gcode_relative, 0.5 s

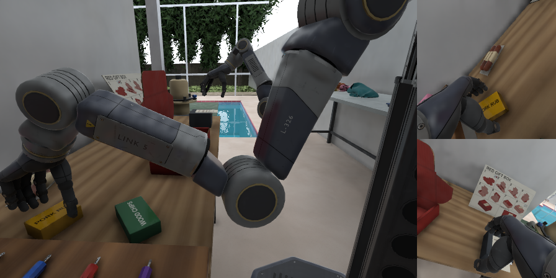R 520 -292 955, 3 22 -97, 97 23 9, 71, tips 15 4 124, 21 90 125, 4 89 125, -13 90 122, -27 90 109. L 523 416 824, 0 0 -100, -100 -5 0, 78, tips 15 0 125, 21 -93 125, 4 -93 125, -12 -94 122, -27 -93 108. Base. Camera 108 591 1064, 42 -85 -32, -90 -44 -1

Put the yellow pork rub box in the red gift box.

T1 G91 G1 X0.0 Y0.0 Z0.0 A0.0 B0.0 C0.0 S70.8
T2 G91 G1 X0.7 Y1.6 Z-22.6 A0.0 B0.0 C0.0 S40.2
T2 M100 (thumb) 0.1 -17.8 0.0
T2 M100 (index) 0.0 22.1 0.0
T2 M100 (middle) 0.0 22.1 0.1
T2 M100 (ring) 0.0 21.8 -0.7
T2 M100 (little) 0.7 21.3 2.5
